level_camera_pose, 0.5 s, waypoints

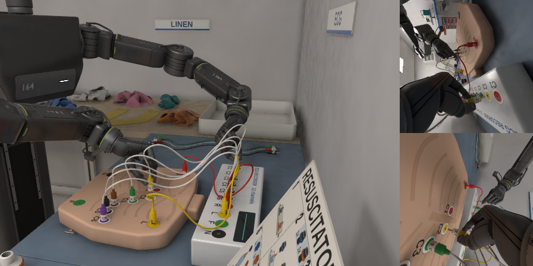R -119 343 717, 46 65 -61, 79 1 61, 2, tips 14 29 105, 13 50 106, 6 38 56, -9 35 49, -18 34 45. L 95 324 816, 36 63 -69, 89 -1 45, 2, tips 14 -28 105, 14 -49 106, 6 -37 55, -9 -35 49, -18 -34 45. Base. Camera 431, 0 30 95, 100 0 0
R470586429546565439579501561002t500500500i500500500m500500500r500500500l500500500 L524581454536563431589499545002t500500500i500500500m500500500r500500500l500500500 B500500500

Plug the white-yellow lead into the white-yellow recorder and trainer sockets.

R470588429546565439579501561000t500507498i501493498r500500499 L524583454536562431589498545000t501494498i501505499r500500499
